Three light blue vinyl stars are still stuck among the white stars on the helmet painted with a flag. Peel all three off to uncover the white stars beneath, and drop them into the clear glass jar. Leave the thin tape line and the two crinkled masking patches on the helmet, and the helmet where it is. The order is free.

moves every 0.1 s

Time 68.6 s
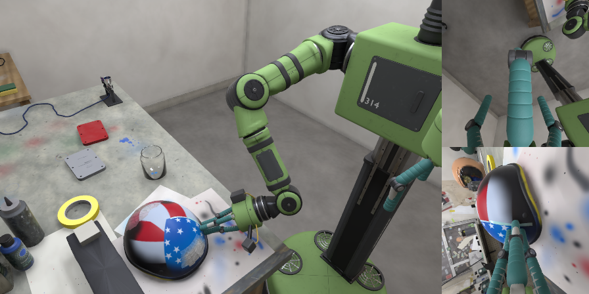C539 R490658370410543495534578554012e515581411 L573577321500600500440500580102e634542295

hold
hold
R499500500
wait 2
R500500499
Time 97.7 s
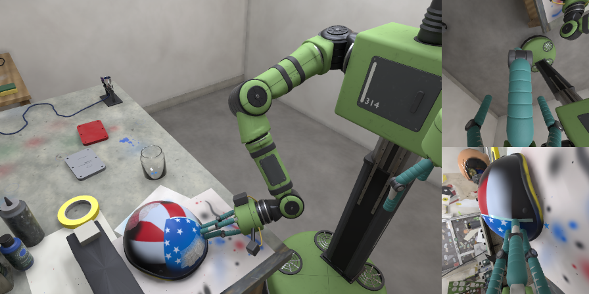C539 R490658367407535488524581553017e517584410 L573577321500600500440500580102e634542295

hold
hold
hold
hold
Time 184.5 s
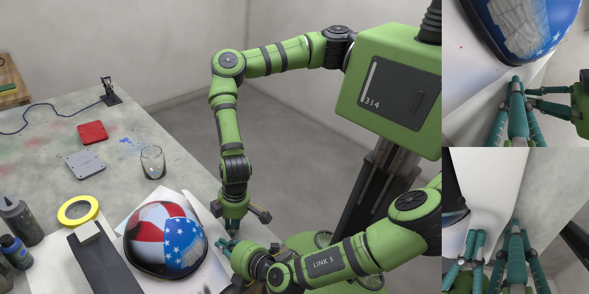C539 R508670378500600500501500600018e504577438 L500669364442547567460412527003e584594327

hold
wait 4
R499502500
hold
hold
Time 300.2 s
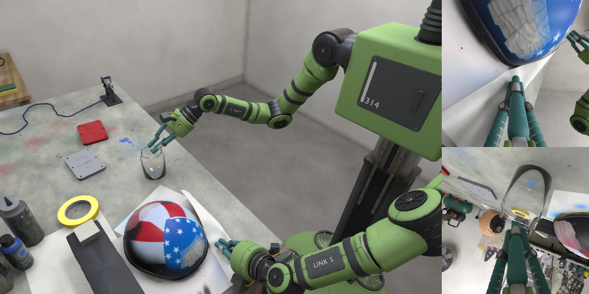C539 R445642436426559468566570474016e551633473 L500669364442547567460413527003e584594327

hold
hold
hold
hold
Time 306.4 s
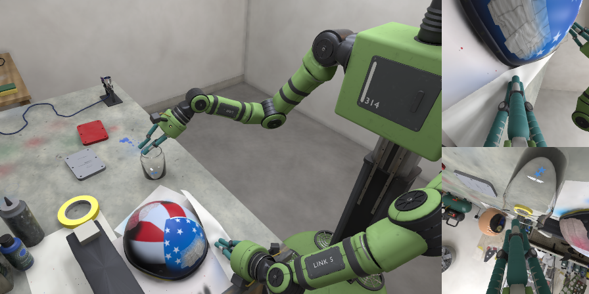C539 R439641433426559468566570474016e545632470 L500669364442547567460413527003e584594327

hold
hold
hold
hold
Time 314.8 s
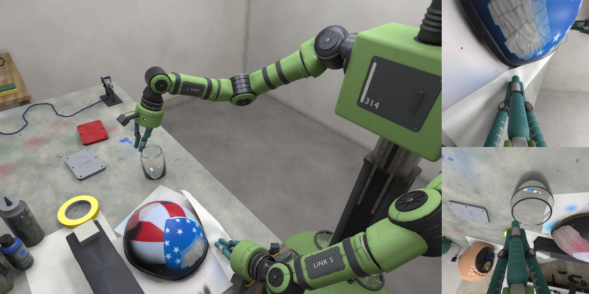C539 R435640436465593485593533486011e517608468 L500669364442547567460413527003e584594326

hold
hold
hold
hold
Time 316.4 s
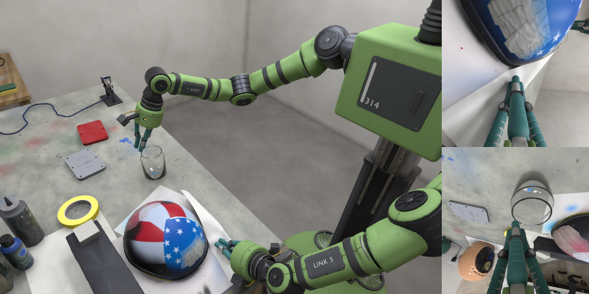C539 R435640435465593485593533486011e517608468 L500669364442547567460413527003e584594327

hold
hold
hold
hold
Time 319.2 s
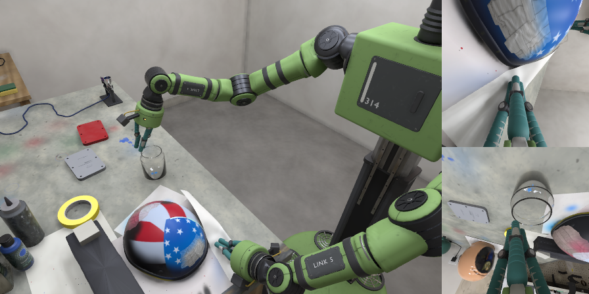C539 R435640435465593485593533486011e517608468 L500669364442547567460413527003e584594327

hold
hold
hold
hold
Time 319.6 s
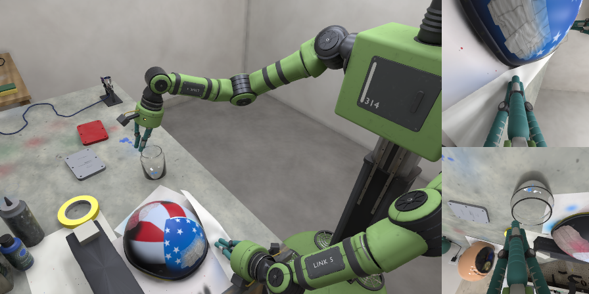C539 R435640435465593485593533486011e517608468 L500669364442547567460413527003e584594327

hold
hold
hold
hold
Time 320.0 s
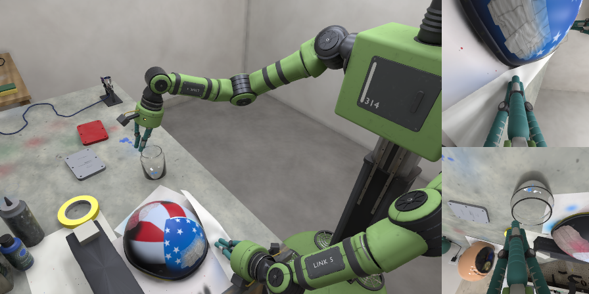C539 R435640435465593485593533486011e517608468 L500669364442547567460413527003e584594327

hold
hold
hold
hold
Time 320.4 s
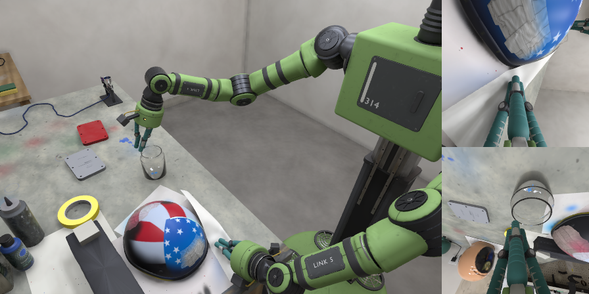C539 R435640435465593485593533486011e517608468 L500669364442547567460413527003e584594327

hold
hold
hold
hold
hold
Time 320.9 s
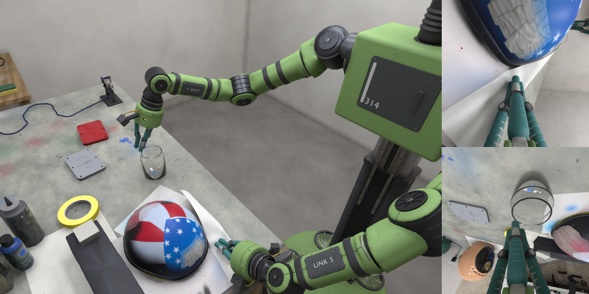C539 R435640435465593485593533486011e517608468 L500669364442547567460413527003e584594327

hold
hold
hold
hold
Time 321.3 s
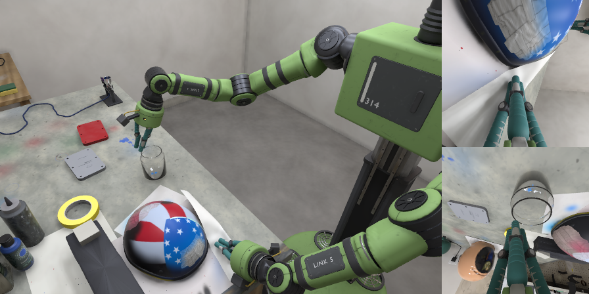C539 R435640436465593485593533486011e517608468 L500669364442547567460413527003e584594327

hold
hold
hold
hold
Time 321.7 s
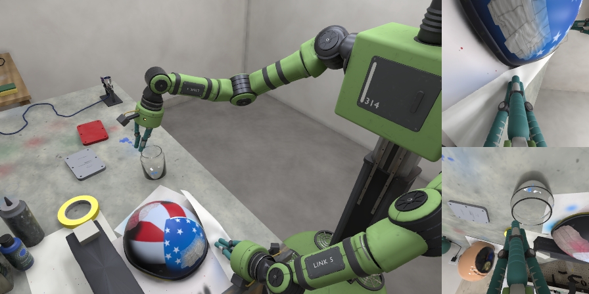C539 R435640435465593485593533486011e517608468 L500669364442547567460413527003e584594327

R499502500
R499505500
R499506500
R500506500
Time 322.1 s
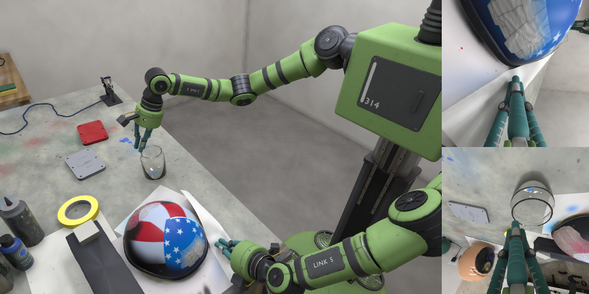C539 R435641436465593485593533486011e517608468 L500669364442547567460413527003e584594327

R502504501
R503502501
R504501501
R504502502
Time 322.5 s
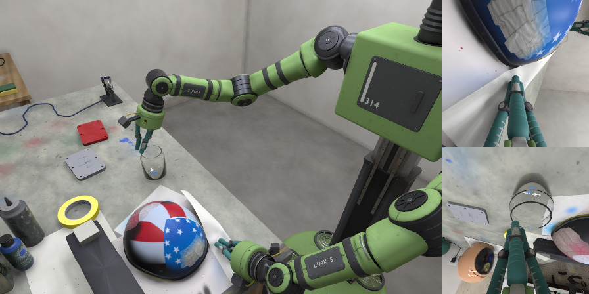C539 R435642436465593485593533486011e518609469 L500669364442547567460413527003e584594327

R504503502
R503504502
R503503501
R502503500
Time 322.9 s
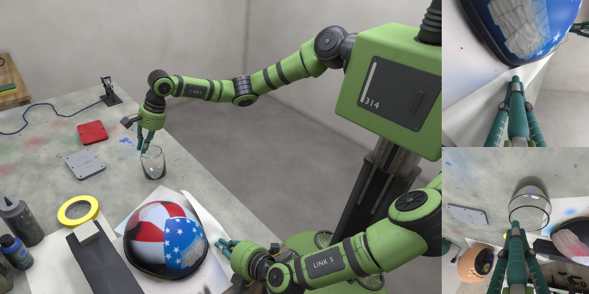C539 R437643436465593485593533486011e519609470 L500669364442547567460413527003e584594327

R502503500
hold
hold
hold
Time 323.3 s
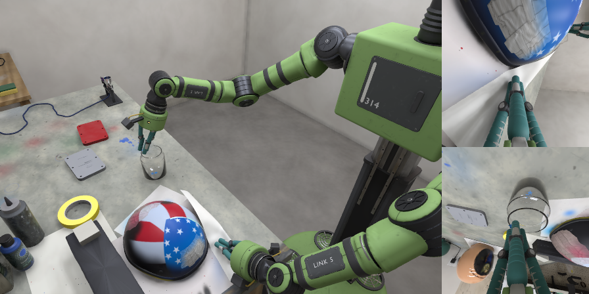C539 R437643436465593485593533486011e519610470 L500669364442547567460413527003e584594327

hold
hold
hold
hold
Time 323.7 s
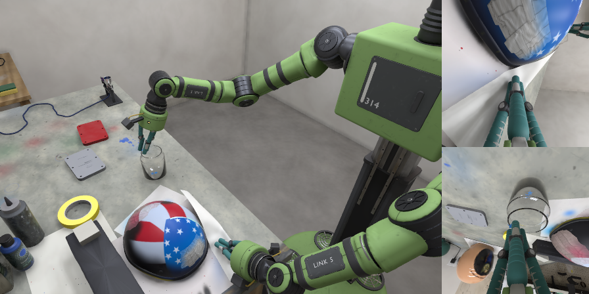C539 R437643436465593485593533486011e519610470 L500669364442547567460413527003e584594327

hold
hold
hold
hold
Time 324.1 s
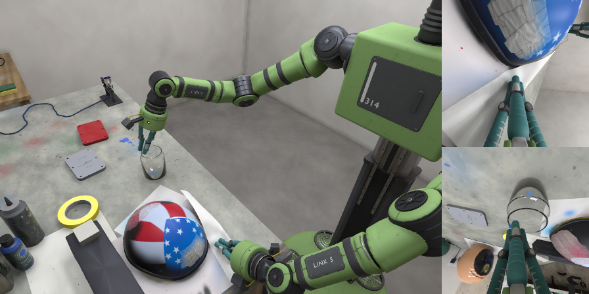C539 R437643436465593485593533486011e519610470 L500669364442547567460413527003e584594327

hold
hold
R500502500
hold
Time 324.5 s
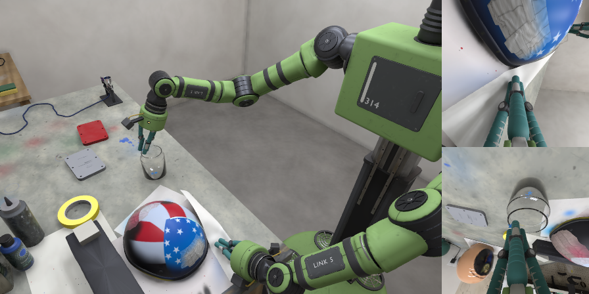C539 R437643436465593485593533486011e519610470 L500669364442547567460413527003e584594327

R500503500
R500503500
hold
hold
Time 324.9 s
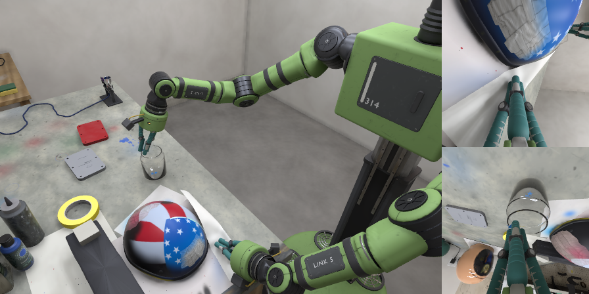C539 R437644436465593485593533486011e519610470 L500669364442547567460413527003e584594327

hold
hold
hold
R499500500
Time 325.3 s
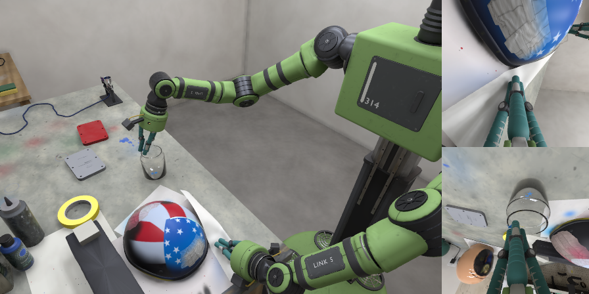C539 R437644436465593485593533486011e519610470 L500669364442547567460413527003e584594327

R499499500
R500499501
R500499502
R501499503
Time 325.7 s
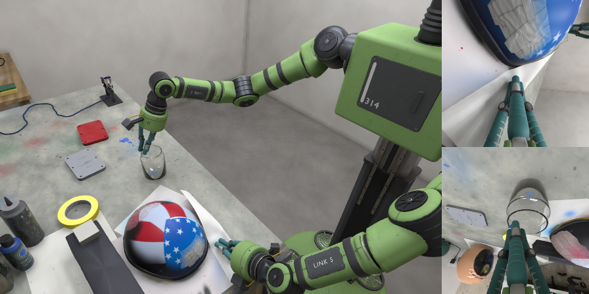C539 R437644436465593485593533486011e519610471 L500669364442547567460413527003e584594327

R501500503
R501500503
R500500503
hold
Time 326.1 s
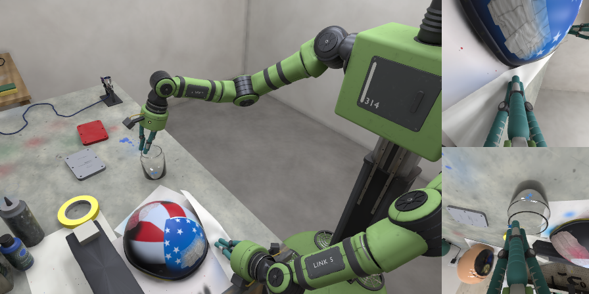C539 R437644437465593485593533486011e520610471 L500669364442547567460413527003e584594327

R500500502
hold
R500501501
hold
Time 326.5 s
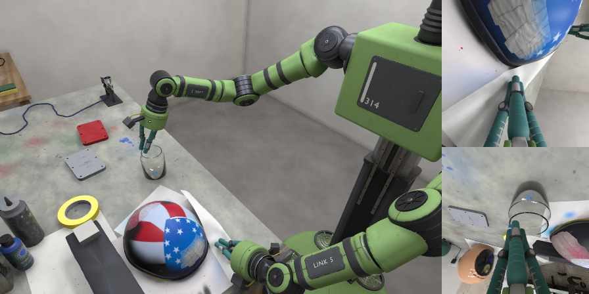C539 R438644438465593485593533486011e520610472 L500669364442547567460413527003e584594327

hold
R499500499497500500500
R499500498494500500500
R499500496490501501500
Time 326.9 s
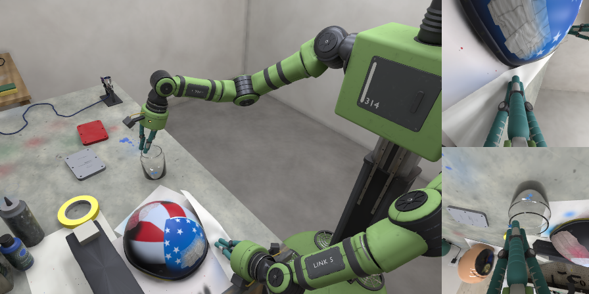C539 R437644438465592483593533485011e520610472 L500669364442547567460413527003e584594327

R499501496489501502497
R499500495489501502500
R498500496490501502500
R498499497492500502500
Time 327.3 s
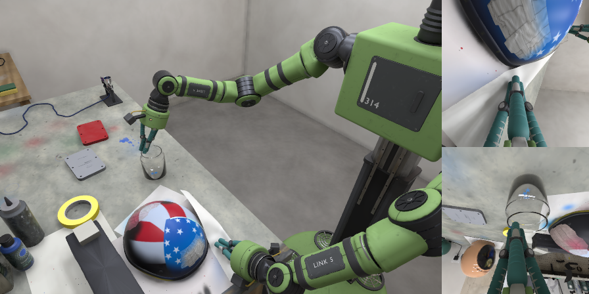C539 R437644436463589473593532481006e522612473 L500669364442547567460413527003e584594327

R499500498494500501500
hold
hold
hold
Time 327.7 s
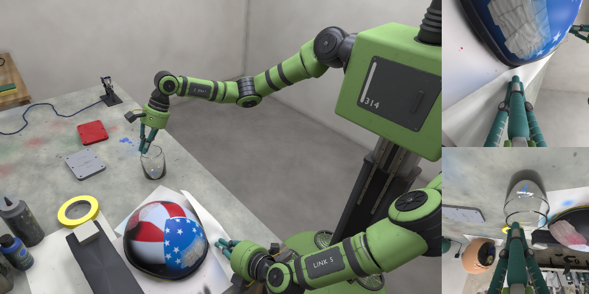C539 R437644436462587469592532479006e523613474 L500669364442547567460413527003e584594327

hold
R500501500
R500502500
R500503500
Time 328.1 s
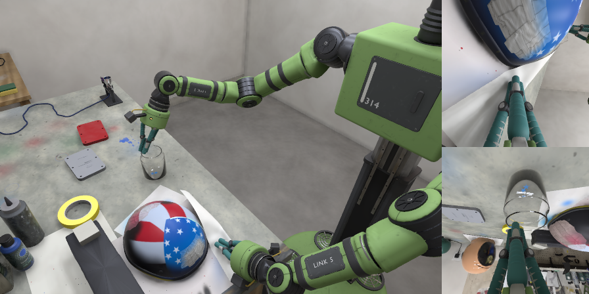C539 R437644436463587469592532479006e523613474 L500669364442547567460413527003e584594327

R500503500
R500504500
R500504500
R500505500
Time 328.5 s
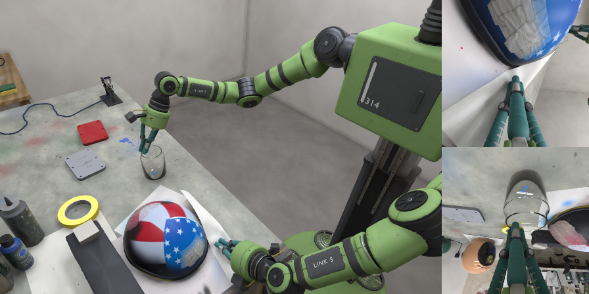C539 R437644436462587468592532479006e523613474 L500669364442547567460412527003e584594327

hold
hold
R500505500
hold
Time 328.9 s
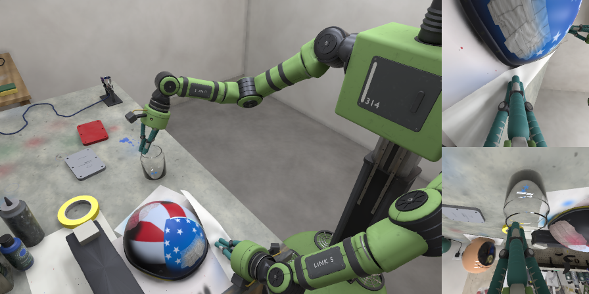C539 R437644436462587468592533479006e523613474 L500669364442547567460412527003e584594327

hold
R501505500
R502505499500500499504e502503497
R503506499e503504497
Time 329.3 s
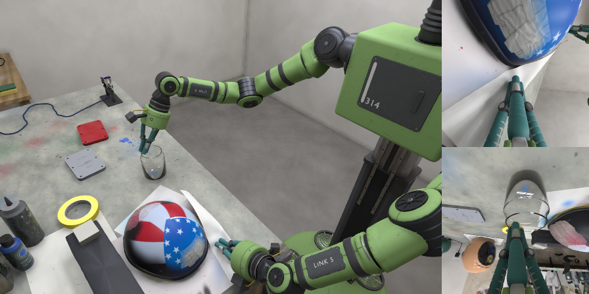C539 R437644436462587468592533479007e523613474 L500669364442547567460412527003e584594327

R504506499500500499508
hold
hold
hold
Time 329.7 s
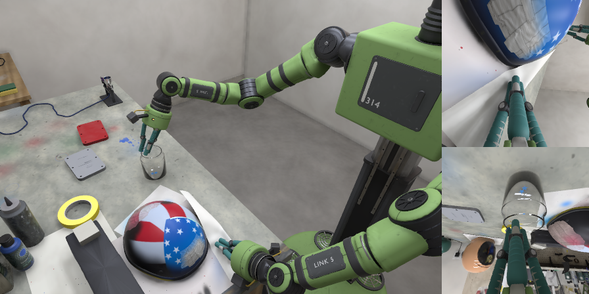C539 R438644436461587468592533479015e524614474 L500669364442547567460412527003e584594327

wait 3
R501505500
R502505500
hold
R503505500
hold
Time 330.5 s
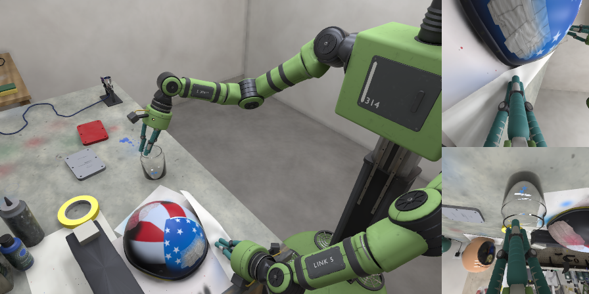C539 R438644436461586468592533479015e524614474 L500669364442547567460412527003e584594327

R503505500
R503505500
hold
hold
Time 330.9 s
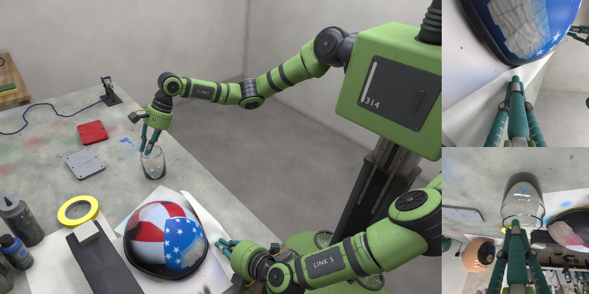C539 R439644436461586468592533479015e525615475 L500669364442547567460412527003e584594327

hold
hold
hold
R502505500
